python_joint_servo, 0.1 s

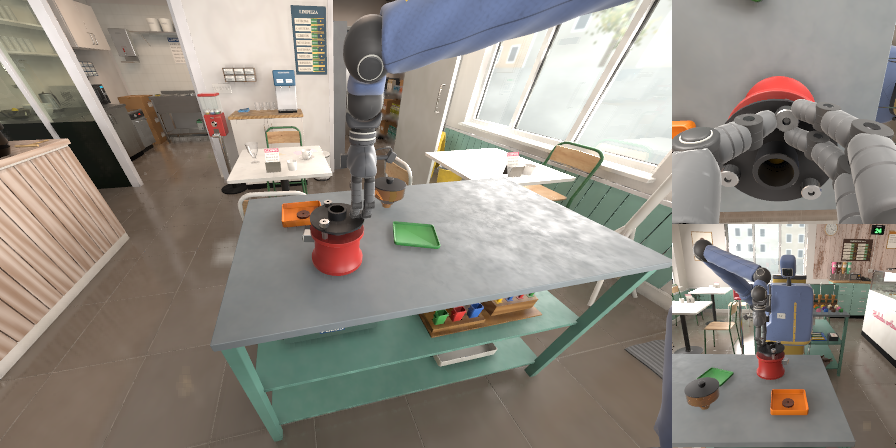R joints 140 30 -124 116 -67 35 -8, 658 -139 1019, 0 0 -100, -100 3 0, 10, tips 0 -18 176, 15 16 177, -15 11 176. Torso joints 501. Camera 144 -15 1334, 82 -10 -57, -12 -99 0
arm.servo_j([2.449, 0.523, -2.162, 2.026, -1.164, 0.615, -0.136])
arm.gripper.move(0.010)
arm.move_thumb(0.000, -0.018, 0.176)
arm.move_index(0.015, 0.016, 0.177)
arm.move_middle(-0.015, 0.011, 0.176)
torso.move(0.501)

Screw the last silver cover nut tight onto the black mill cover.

arm.servo_j([2.434, 0.537, -2.137, 2.027, -1.189, 0.610, 0.119])
arm.gripper.move(0.000)
arm.move_thumb(0.000, 0.005, 0.165)
arm.move_index(0.015, 0.000, 0.170)
arm.move_middle(-0.015, 0.000, 0.171)
